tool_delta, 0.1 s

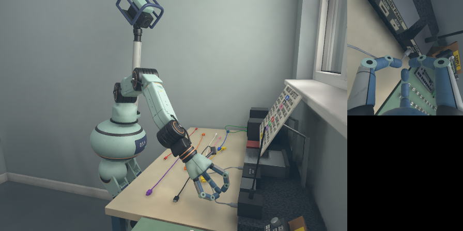R 143 412 691, 62 73 -27, 0 -34 -94, 16, tips 0 -16 132, 15 8 133, -14 8 133. Base. Camera 487, -1 21 98, 100 3 0

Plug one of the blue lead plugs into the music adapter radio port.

R511469472508500492499t500500501i499499499m500500500 B500500500
